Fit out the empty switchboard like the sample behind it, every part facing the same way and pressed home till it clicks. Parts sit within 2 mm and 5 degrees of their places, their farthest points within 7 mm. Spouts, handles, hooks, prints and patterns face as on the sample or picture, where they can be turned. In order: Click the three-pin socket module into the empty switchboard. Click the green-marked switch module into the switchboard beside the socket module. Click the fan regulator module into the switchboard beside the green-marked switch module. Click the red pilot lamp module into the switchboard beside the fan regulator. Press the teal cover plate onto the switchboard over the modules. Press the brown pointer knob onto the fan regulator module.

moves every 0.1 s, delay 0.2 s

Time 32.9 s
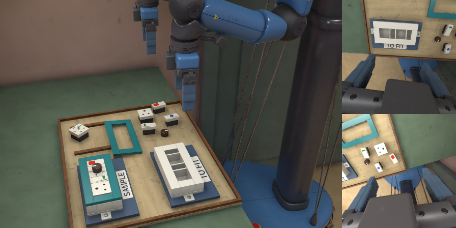C533 R482628552500600500484500599094e544587600 L508627470500600500484500599094e574591507

hold
B499500496
B498502485
B497503470
B495505456
B493506446
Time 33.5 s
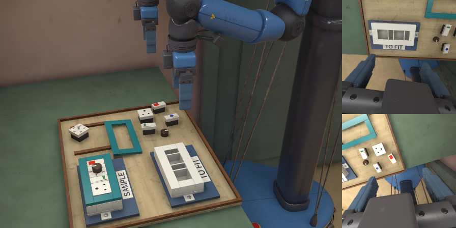C533 R482628554500600500486500599094e545587601 L506627471500600500486500599094e574591507

B492507437
B492508432
B492508429
B492508430
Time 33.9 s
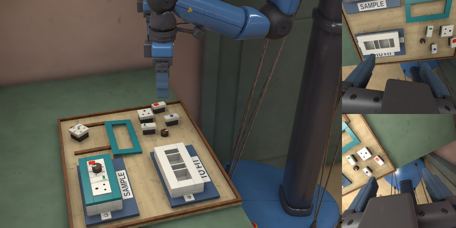C533 R485628573500600500504500600094e553587607 L493627487500600500504500600094e567591510

B492507434
B493507442
B495506452
B496504465
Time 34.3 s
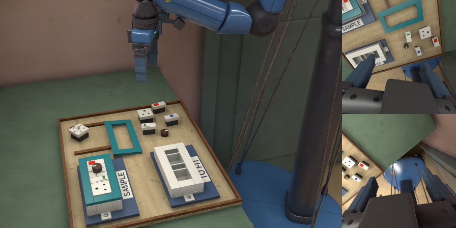C533 R492628593500600500525500597094e566587612 L482627508500600500525500597094e559591514

B498502479
hold
hold
hold
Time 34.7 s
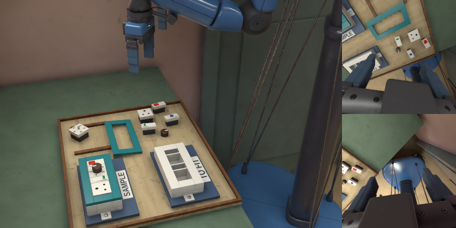C533 R496628601500600500534500594094e573587614 L479626517500600500534500594094e555591517

hold
hold
hold
R500502500 L500502500
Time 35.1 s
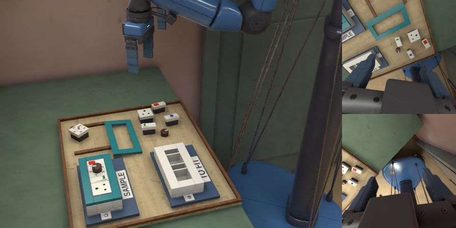C533 R496628601500600500534500594094e573587614 L478627517500600500534500594094e555591517

R500509500e500509500 L500509500e500509500
R500517500e500518500 L500517500e500518500
R500523500e501522500 L500523500e501522500
R500525500e501521500 L500525500e501521500
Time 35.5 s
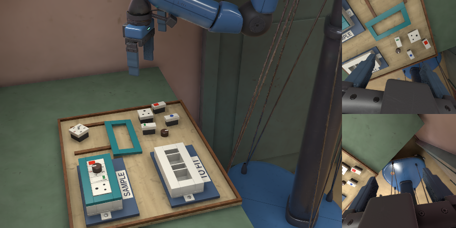C533 R496631601500600500534500594094e573588614 L479630517500600500534500594094e555593517

R500524500e501521500 L500524500e501521500
R500521500e500521500 L501521500e500521500
R500519500e500521500 L500519500e500521500
R500519500e500521500 L500519500e500521500
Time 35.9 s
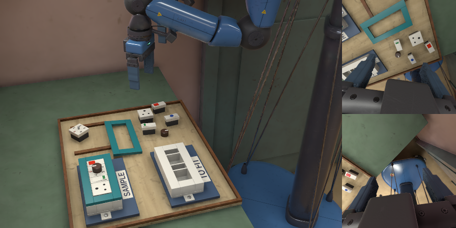C533 R496641601500600500534500594094e574598614 L478639517500600500534500594094e555602517

R500520500e500521500 L500519500e500521500
R500516500e499520500 L500516500e499521500
R500509500e499515500 L500510500e498516500
hold
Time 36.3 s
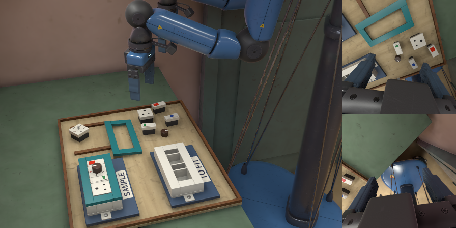C533 R496651601500600500534500594094e573607614 L478649517500600500534500594094e555611517

hold
hold
L501500500
hold
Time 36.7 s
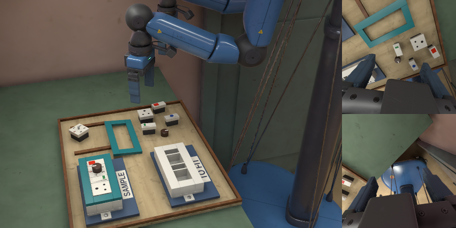C533 R496652601500600500534500594094e573611614 L478650517500600500534500594094e555615517

L500500501500499500471
L500500503500497500500
L500504507500492500500
L500511513500484500500
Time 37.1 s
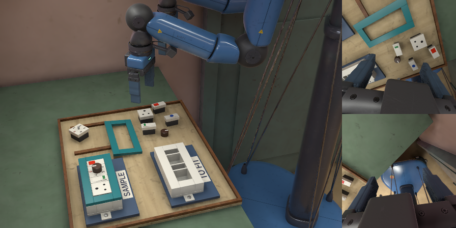C533 R496652601500600500534500594094e573611614 L478651517500600500532500595094e555615517

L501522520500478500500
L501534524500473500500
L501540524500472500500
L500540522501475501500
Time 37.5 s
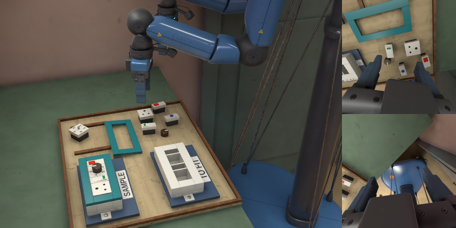C533 R496652601500600500534500594094e573611614 L479658524500600500506500600065e556615518

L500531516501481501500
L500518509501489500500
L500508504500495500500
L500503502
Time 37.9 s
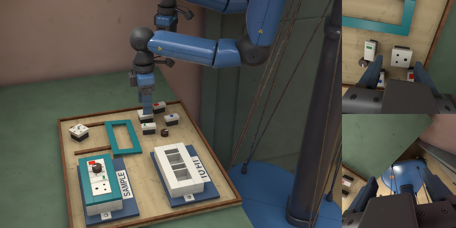C533 R496652601500600500534500594094e573611614 L479673532500600500473500596065e557616519

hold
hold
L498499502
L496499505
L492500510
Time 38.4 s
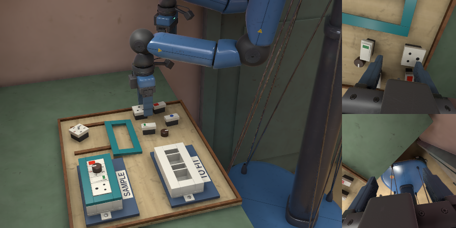C533 R496652601500600500534500594094e573611614 L479674533500600500471500596065e557616519

L489500513500499500500
L491500511
L494500508
hold
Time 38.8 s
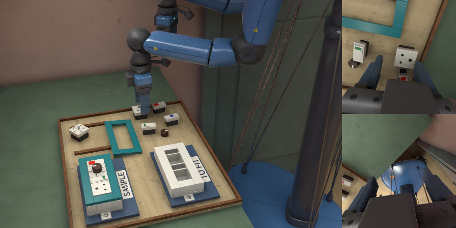C533 R496652601500600500534500594094e573611614 L475674537500600500470500595065e553615520

L499499500501500501500
L500499500
L500500500500500500500
L500500500
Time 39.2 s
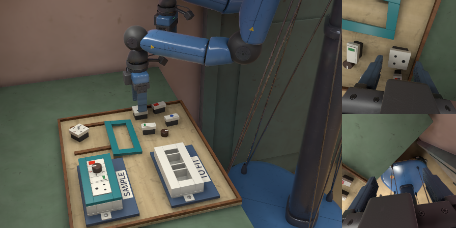C533 R496652601500600500534500594094e573611614 L474674539500600500470500595065e552615521

L500501500
L500506500
L500512500
L500512500
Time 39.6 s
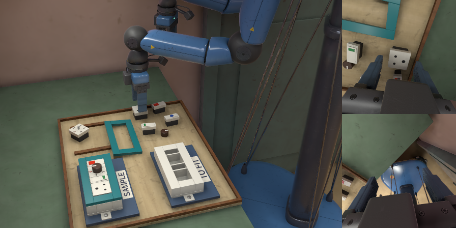C533 R496652601500600500534500594094e573611614 L473675539500600500470500595065e552615521

L500508500500500500460
L500503500500500500460
L500501500500500500460
hold
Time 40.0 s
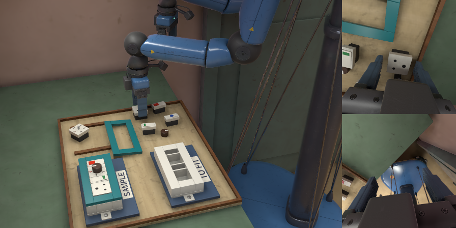C533 R496652601500600500534500594094e573611614 L473679539500600500470500595065e551615521

L501499500500500500460
L501499500500500500490
L500499500500500500490
L500496500500500500490
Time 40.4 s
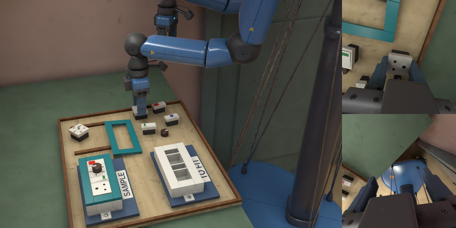C533 R496652601500600500534500594094e573611614 L474679539500600500470500595044e551615521

L500491499
L503480493500496500500
L506470484500492500500
L512469469500484500500
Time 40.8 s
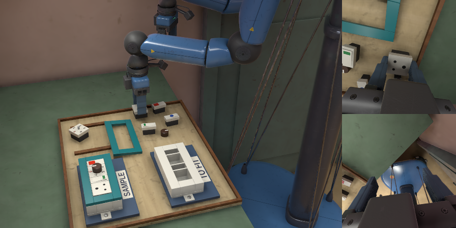C533 R496652601500600500534500594094e573611614 L474678539500600500470500595044e551615521

L518473455500476500500
L522484445500472500500
L523494441499470499500
L524499439499469499500
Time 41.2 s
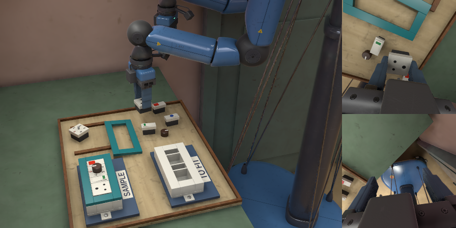C533 R496652601500600500534500594094e573611614 L478665526499600501448499586044e558616518

L523500440499468500500
L523500440499468500500
L523500439499469499500
L524501439499469499500
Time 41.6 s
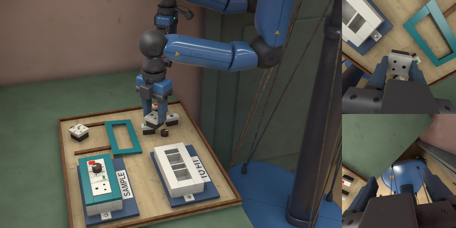C533 R496652601500600500534500594094e573611614 L489663500499600501415499553044e566616517

L524501439499469500500
L523501441499469500500
L521501445500471499500
L516505456500477499500
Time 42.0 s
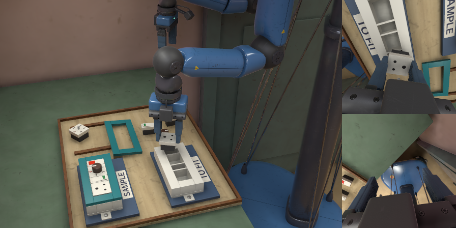C533 R496652601500600500534500594094e573611614 L499663474499600501400499509044e566616516

L511508469499484500500
L506508483499492500500
L503505494499497500500
L501503499
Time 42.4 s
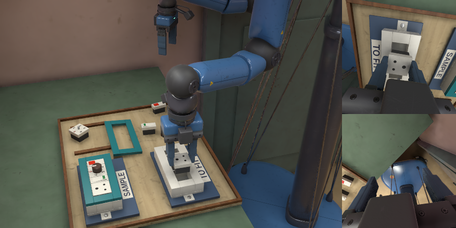C533 R496652601500600500534500594094e573611614 L506665455500600501403500474044e562616511

hold
hold
hold
L500501500
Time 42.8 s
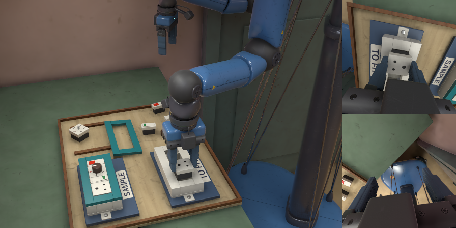C533 R496652601500600500534500594094e573611614 L507667453500600500404500472044e562616511

L500503500501500500500
L500505501
L500507500
L500508500
L500508500
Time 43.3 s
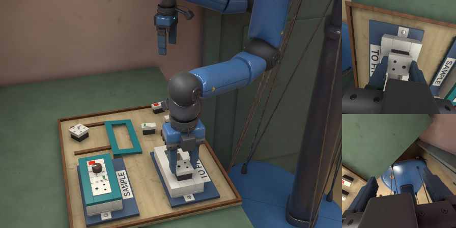C533 R496652601500600500534500594094e573611614 L507669453500600501404500472044e562616511

L500508500
L500508500
L500508500
L500511500
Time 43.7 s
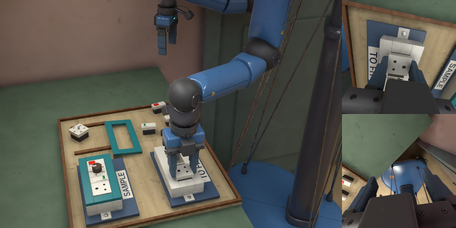C533 R496652601500600500534500594094e573611614 L507672453500600501404500472044e562616511

L500514500
L500518501
hold
hold
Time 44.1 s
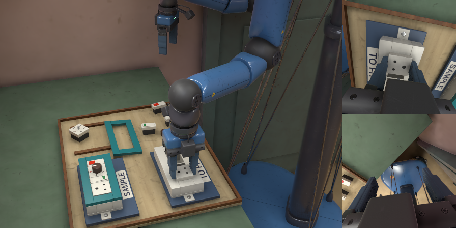C533 R497652601500600500534500594094e573611614 L507673453499600500404499472044e561616511

hold
L500512500
L500507500
L500504500
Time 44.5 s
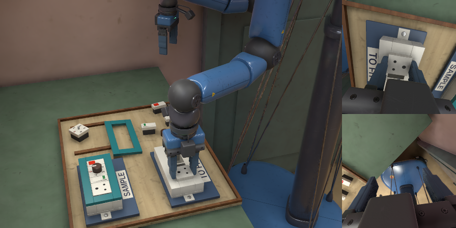C533 R497652602500600500534500594094e573611614 L507673453500600500404500472044e561616511

L500502500501500500510
L500501500
hold
hold
hold
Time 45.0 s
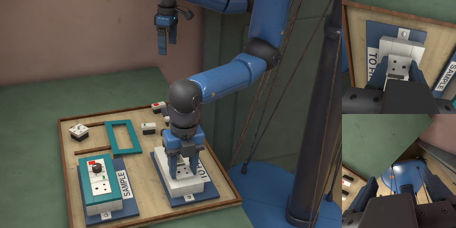C533 R496652601500600500534500594094e573611614 L507673453500600500404500472044e562616511

hold
L500499500
L500496500
L500491501
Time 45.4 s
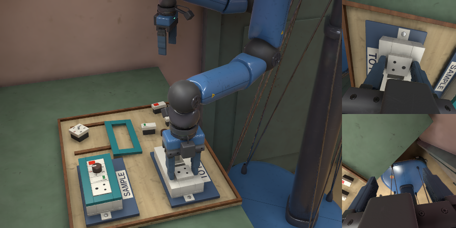C533 R496652601500600500534500594094e573611614 L507673453500600501404500472054e562616511

L500485502
L498481505500500500511
L493485517500501500500
L488493532500502500500
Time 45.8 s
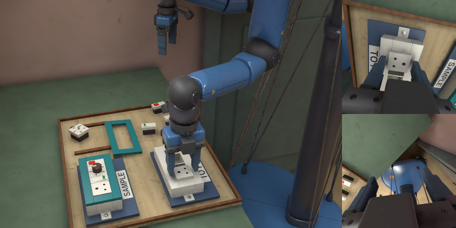C533 R496652601500600500534500594094e573611614 L507670454500600501404500472054e562616511

L482500546500502499500
L478504556500503500500
L476507560500503500500
L475510561500503500500
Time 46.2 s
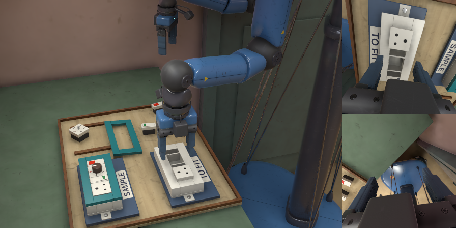C533 R496652601500600500534500594094e573611614 L501666466500600500404500474065e564616515

L475512561501503500500
L476513560501503501500
L478512555501503501500
L482510546
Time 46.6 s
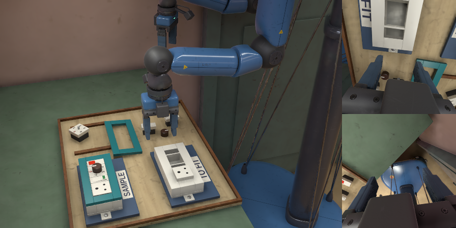C533 R496652601500600500534500594094e573611614 L492669490501600500402501478065e566616517

L487506530501501500500
L494503516501501500500
L497501506
hold
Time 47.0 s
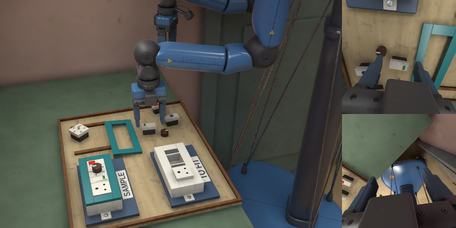C533 R496652601500600500534500594094e573611614 L483674512501600500402501481065e562616517

hold
hold
L500507500
L500514500
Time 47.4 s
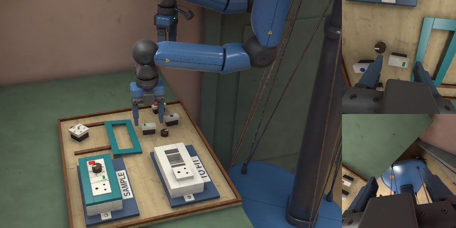C533 R496652601500600500534500594094e573611614 L482674514500600501402501482065e562616517

L500513500
L500507499500500501460
L501503500500500501460
L501501500500500500460
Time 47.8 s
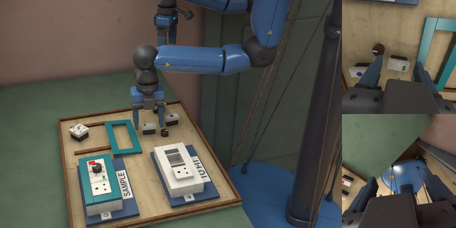C533 R496652601500600500534500594094e573611614 L482678514500600501402501482065e562616517

L500500500500500500460
L499500500500500500460
L500500500500500500490
L500499500500500500490
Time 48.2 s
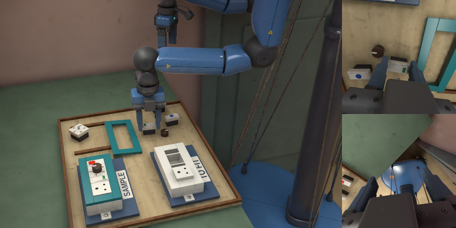C533 R496652601500600500534500594094e573611614 L482679514500600501402500482044e562616517

L500497500500500500490
L500492499500501500500
L502481497500506500500
L504472493500513500500
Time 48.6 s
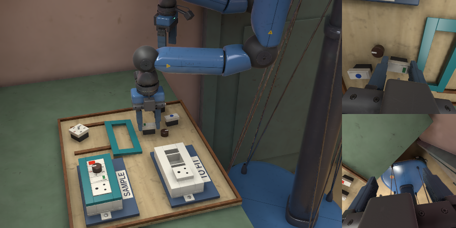C533 R496652601500600500534500594094e573611614 L482679514500600501402500482044e562616517

L507467485499525500500
L510467478499537500500
L512475474500544500500
L512485471500548499500
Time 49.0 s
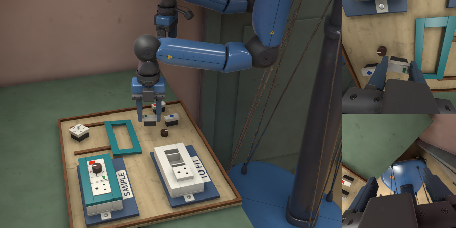C533 R496652601500600500534500594094e573611614 L484668510499600500400499504044e563616517

L512494471499550499500
L512499471499550500500
L513500471500550500500
L513500471500550500500
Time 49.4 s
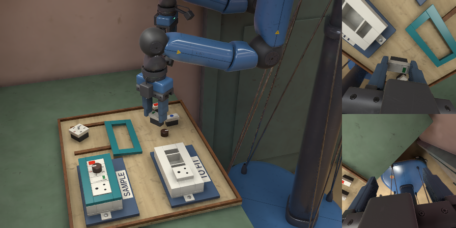C533 R496652601500600500534500594094e573611614 L489660498500600500427499568044e565616517

L513500471499550500500
L512500471499550500500
L512500472499550500500
L512500472499551500500
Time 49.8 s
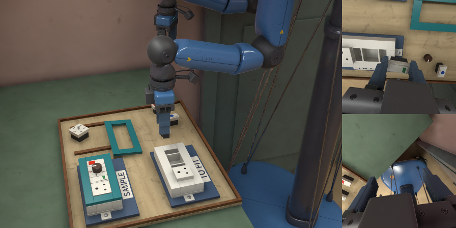C533 R496652601500600500534500594094e573611614 L495660485500600501493499600044e567616517

L512500471500550500500
L512500472500549500500
L511501475499545500500
L509504479499537500500
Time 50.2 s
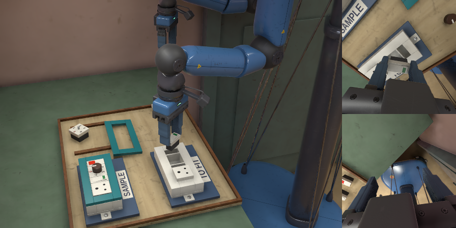C533 R496652601500600500534500594094e573611614 L500661473500600501564499577044e565616516

L506510486500525500500
L503515493500513500500
L501513498499505500500
L501508500
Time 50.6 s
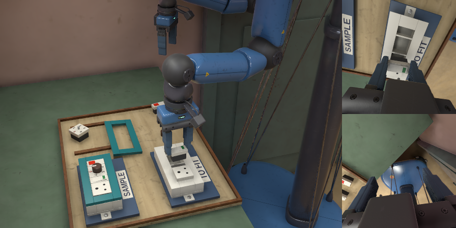C533 R496652601500600500534500594094e573611614 L504663464500600501595500532044e564616514

hold
L500501500
hold
hold
